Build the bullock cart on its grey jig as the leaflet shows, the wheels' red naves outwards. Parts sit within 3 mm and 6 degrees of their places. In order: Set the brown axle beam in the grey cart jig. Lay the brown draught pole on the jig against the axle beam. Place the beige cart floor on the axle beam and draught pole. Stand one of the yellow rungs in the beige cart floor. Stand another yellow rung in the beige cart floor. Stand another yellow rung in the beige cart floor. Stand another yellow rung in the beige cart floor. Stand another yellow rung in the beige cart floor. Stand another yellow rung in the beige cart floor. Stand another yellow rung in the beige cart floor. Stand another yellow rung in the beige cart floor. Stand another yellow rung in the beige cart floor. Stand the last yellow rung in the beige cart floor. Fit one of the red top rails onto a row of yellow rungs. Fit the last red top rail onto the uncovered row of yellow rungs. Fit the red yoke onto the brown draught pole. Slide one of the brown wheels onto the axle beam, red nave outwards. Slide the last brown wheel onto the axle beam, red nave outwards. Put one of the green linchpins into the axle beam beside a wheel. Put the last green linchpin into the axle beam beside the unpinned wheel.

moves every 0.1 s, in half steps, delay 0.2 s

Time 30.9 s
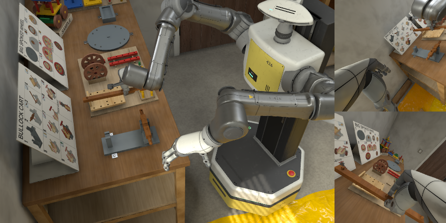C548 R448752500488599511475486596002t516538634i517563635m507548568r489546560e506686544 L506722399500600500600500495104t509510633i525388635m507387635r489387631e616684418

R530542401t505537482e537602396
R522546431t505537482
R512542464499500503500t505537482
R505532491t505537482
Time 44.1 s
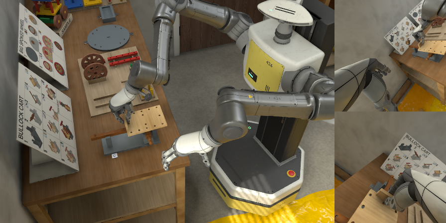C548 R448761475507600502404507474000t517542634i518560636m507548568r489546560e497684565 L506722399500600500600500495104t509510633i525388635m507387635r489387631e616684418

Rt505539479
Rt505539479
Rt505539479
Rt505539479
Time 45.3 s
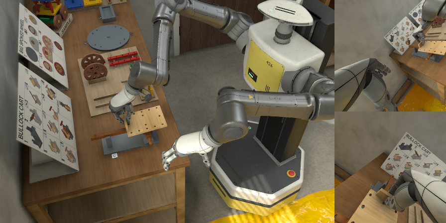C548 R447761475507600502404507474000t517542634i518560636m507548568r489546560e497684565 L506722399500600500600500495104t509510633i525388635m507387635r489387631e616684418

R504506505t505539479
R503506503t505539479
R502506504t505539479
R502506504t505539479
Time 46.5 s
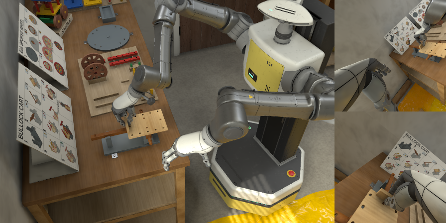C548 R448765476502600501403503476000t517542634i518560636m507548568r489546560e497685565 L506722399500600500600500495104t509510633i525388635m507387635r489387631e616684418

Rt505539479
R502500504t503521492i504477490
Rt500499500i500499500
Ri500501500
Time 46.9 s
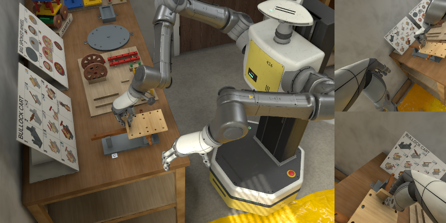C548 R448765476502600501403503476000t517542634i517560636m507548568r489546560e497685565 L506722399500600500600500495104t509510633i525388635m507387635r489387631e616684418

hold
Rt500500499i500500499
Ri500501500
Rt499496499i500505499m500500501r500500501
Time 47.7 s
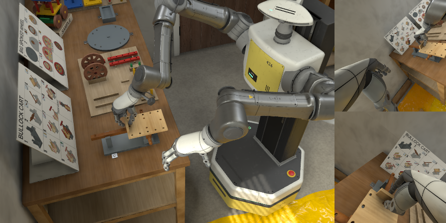C548 R448765476503600501403503476010t516533634i517569635m507549571r489544565e497685565 L506722399500600500600500495104t509510633i525388635m507387635r489387631e616684418

Rm499501504
R501490502m499500502
R501478502m500499504r500500501
R502460504m500499503e510486498
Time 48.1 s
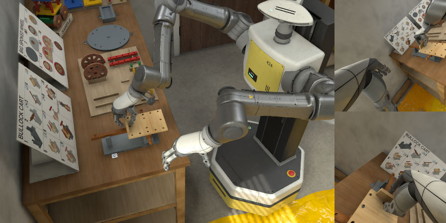C548 R448764476503600501403503476012t515531634i516571635m507547577r489543571e497685565 L506722399500600500600500495104t509510633i525388635m507387635r489387631e616684418

R502440504e513478501
R504430514500496500500m500501501e512474517
R507434534501492502500
R513448564499484503500
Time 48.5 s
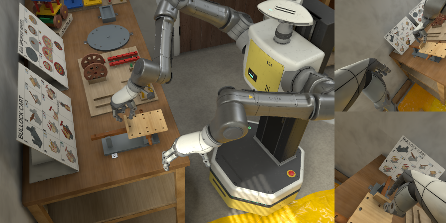C548 R449754476503600501403503475012t515531634i516571635m507547580r489543571e499680567 L506722399500600500600500495104t509510633i525388635m507387635r489387631e616683418

R518464595499474503500
R523482615499466503500e495486636
R525498620498462501500e498502643
R526514618498458501500e498518643
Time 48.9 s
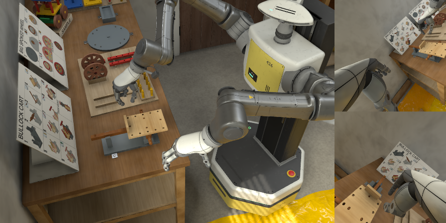C548 R452746494499600501409500458012t515531634i516571635m507547580r489543571e499674590 L506722400500600500600500495104t509510633i525388635m507387635r489387631e616683418

R523528615498456501500e500534638
R521542611498456501500e504544632
R520556605498458501500e507554619
R520570594498460501500e508558602
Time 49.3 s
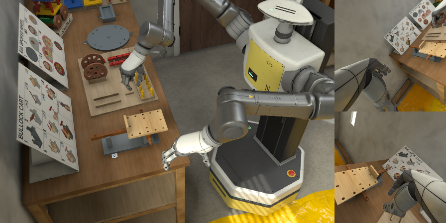C548 R457751517497600498426497433012t515531634i516571635m507547580r489543571e500680620 L506722400500600500600500495104t509510633i525388635m507387635r489387631e616684418

R518588580497464499500e505558579
R513592558497472499500e496552550
R508582532497480499500
R504564514500488500500
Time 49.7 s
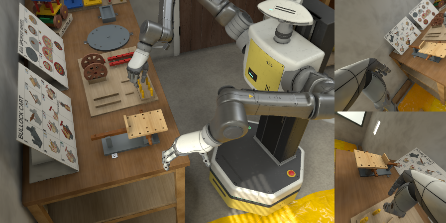C548 R460768534497600496446495416012t515531634i516571635m507547580r489543571e502691638 L506722400500600500600500495104t509510633i525388635m507387635r489387631e615684418

R504546505500496500500
R503530501
R503520501
R503512501
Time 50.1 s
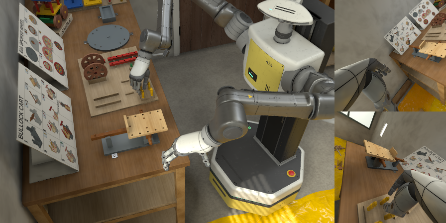C548 R460779535497600495450495414012t515531634i516571635m507547580r489543571e499697639 L506722400500600500600500495104t509510633i525388635m507387635r489387631e616684418

hold
hold
hold
hold
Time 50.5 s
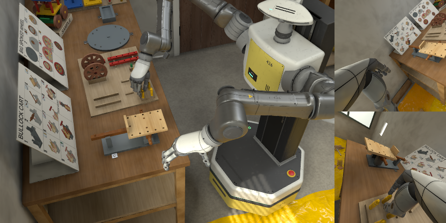C548 R460781535497600495450495414012t515531634i516571635m507547580r489543571e498698639 L506722400500600500600500495104t509510633i525388635m507387635r489387631e616684418

hold
R502498499
hold
R502498499
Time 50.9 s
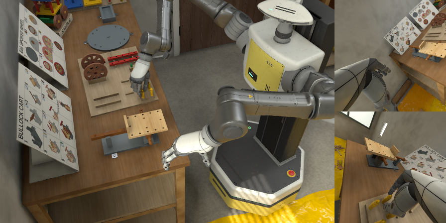C548 R460781535497600495450495414012t515531634i516571635m507547580r489543571e498698639 L506722400500600500600500495104t509510633i525388635m507387635r489387631e616684418

hold
hold
Rt500501500i500498500
Rt501504500i501495500
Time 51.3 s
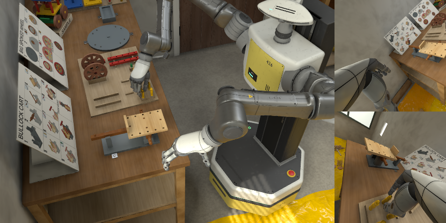C548 R460781535497600495450495414012t515531634i516571635m507547580r489543571e498698639 L506722400500600500600500495104t509510633i525388635m507387635r489387631e616684418

hold
Ri500495500
Rt500503500i500495500
Rt500503500i500495500
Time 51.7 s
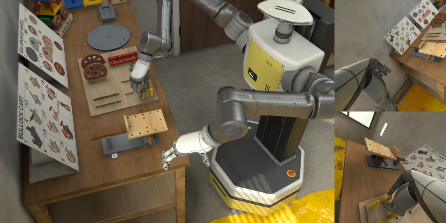C548 R460781535497600495450495414006t516534634i517566636m507547580r489543571e498698639 L506722400500600500600500495104t509510633i525388635m507387635r489387631e616684418

Ri501495500
Rt501503500i501494500
Rt500502500i501497499
Rt500506498i501493497m500500498r500501498
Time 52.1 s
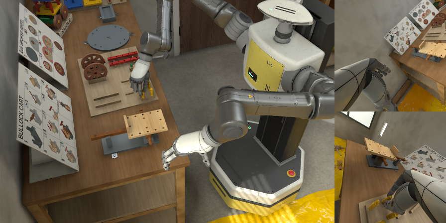C548 R460781535497600495450495414002t516536634i517561636m507547580r489543571e498698639 L506722400500600500600500495104t509510633i525388635m507387635r489387631e616684418

Rt501510497i501491496m500500496r500500497
Rt501510497r500500497
Rt501510497i502490497m500500497r500500497
Rt501510497m500500497r500500497
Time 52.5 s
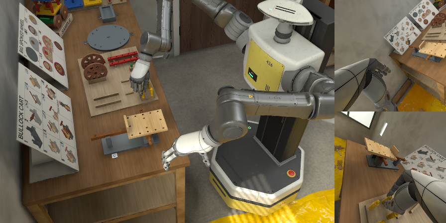C548 R460781535497600495450495414001t516537634i517560635m507547577r489543568e498698639 L506722400500600500600500495104t509510633i525388635m507387635r489387631e616684418

Rt501510497m500500497r500500497
Rt501510497m500500497r500501497
Rt501510497m500500497r500501497
hold
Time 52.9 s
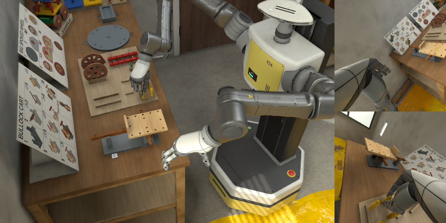C548 R460781535497600495450495414000t516537634i518560636m507547573r489544565e498698639 L506722400500600500600500495104t509510633i525388635m507387635r489387631e616684418

Rt501510497m500500497r500501497
R503496501
R503486501t501510497m500500497r500501498
R503474501
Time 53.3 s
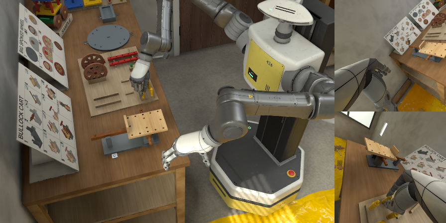C548 R460780535497600495450495414000t516537634i518560636m507548570r489545561e498698639 L506722400500600500600500495104t509510633i525388635m507387635r489387631e616684418

R503464501
R502454499m500501499r500501500e513470494
R500440485e511460480
R498426461e504454461
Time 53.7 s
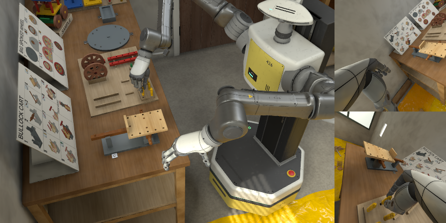C548 R460772535497600495450494414001t516537634i518560636m507548568r489546560e501694639 L506722400500600500600500495104t509510633i525388635m507387635r489387631e616684418

R495418430e494448433
R494416404e488446409
R492420390e485450393
R492426383e487458388
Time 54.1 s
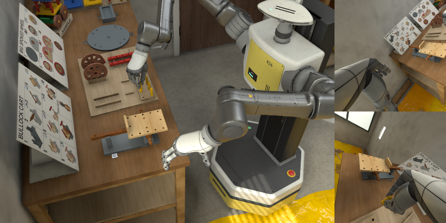C548 R459758522498600495450495414001t516537634i518560636m507549568r489547560e501684627 L506722400500600500600500495104t509510633i525388635m507387635r489387631e615684418

R492434379e489468382
R491442377e489480378
R490452375e490492375
R490462373e491504372
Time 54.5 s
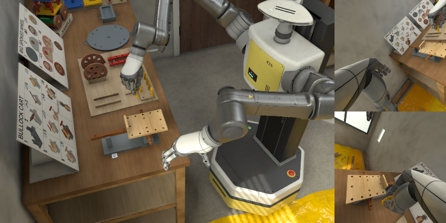C548 R457744496498600496450495414001t516537634i518560636m507549568r489547560e499676603 L506722400500600500600500495104t509510633i525388635m507387635r489387631e616684418

R490482380e491516377
R492502394e492526388
R493530426e492530418
R495552459e490530448
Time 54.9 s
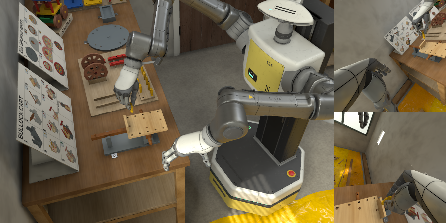C548 R455740470498600496450496413001t516537634i518560636m507549568r489547560e497678578 L506722399500600500600500495104t509510633i525388635m507387635r489387631e616684418

R494562487e488526473
R498562501498500501500e487524486
R498548505e489520490
R500534504
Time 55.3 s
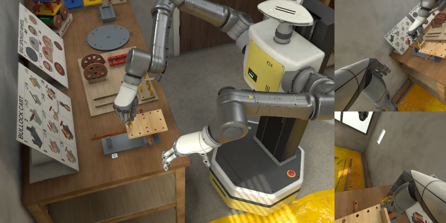C548 R454751464498600496450495414001t516537634i518560636m507549568r489547560e496683571 L506722400500600500600500495104t509510633i525388635m507387635r489387631e616684418

R502520504
R502512504
R502506504
Rt503510497
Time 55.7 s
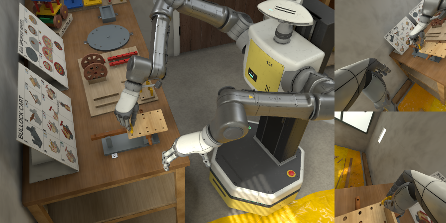C548 R454757464498600496450495414001t516537634i518560636m507549568r489547560e495684571 L506722399500600500600500495104t509510633i525388635m507387635r489387631e616684418

Rt503510497
Rt503510497
Rt503509497
Rt504509497
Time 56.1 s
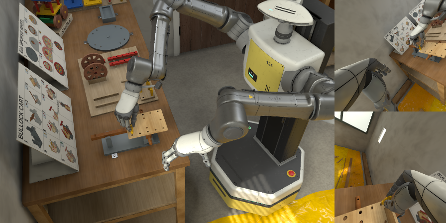C548 R454757464498600496450495414001t516538634i518560636m507549568r489547560e495684571 L506722399500600500600500495104t509510633i525388635m507387635r489387631e616684418

R500498504t504509498
Rt504509498
Rt504509498
R502498504t504510497
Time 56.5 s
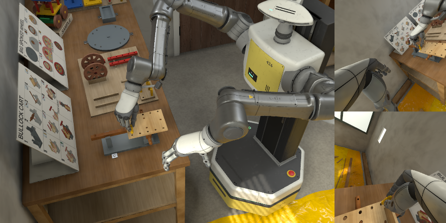C548 R454757464498600496450495414001t516537634i518560636m507549568r489547560e495684571 L506722399500600500600500495104t509510633i525388635m507387635r489387631e616684418

Rt504510497
Rt504510497
R502500504t504509497i501490496
R499504503t504509497
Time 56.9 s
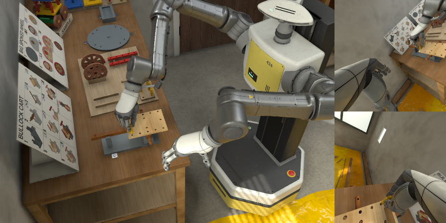C548 R454757464498600496450495414001t516538634i518560636m507549568r489547560e495684571 L506722399500600500600500495104t509510633i525388635m507387635r489387631e616684418

R499510503t504509497
R501514502t504510498
R502514504t504510498
R503514503500500500500t504510498
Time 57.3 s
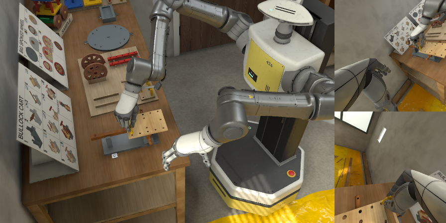C548 R454759464497600496450495414001t516537634i518560635m507549568r489547560e494685571 L506722399500600500600500495104t509510633i525388635m507387635r489387631e616684418

R502510504t504510497
Rt504509497
Rt504509497
Rt504509497i501490497
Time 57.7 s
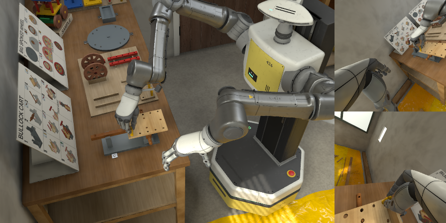C548 R454762464498600496450495414001t516538634i518560635m507549568r489547560e494686570 L506722399500600500600500495104t509510633i525388635m507387635r489387631e616684418

Rt504509497
Rt502505499i500495499
Rt500499500i501500500
hold
